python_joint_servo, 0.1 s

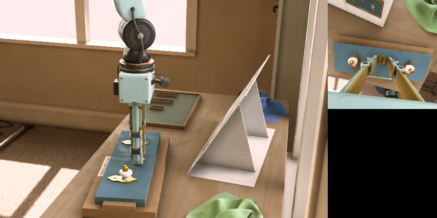R joints -8 38 128 0 14 18, 622 81 80, 0 0 -100, -19 -98 0, 44. Torso joints 155. Base. Camera 558 -1182 705, 10 92 -37, 99 -10 1
arm.servo_j([-0.135, 0.671, 2.227, 0.002, 0.241, 0.322])
arm.gripper.move(0.044)
torso.move(0.155)
base.move(0.000, 0.000, 0.000)

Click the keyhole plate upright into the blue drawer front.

arm.servo_j([-0.135, 0.658, 2.227, 0.002, 0.252, 0.322])
arm.gripper.move(0.060)
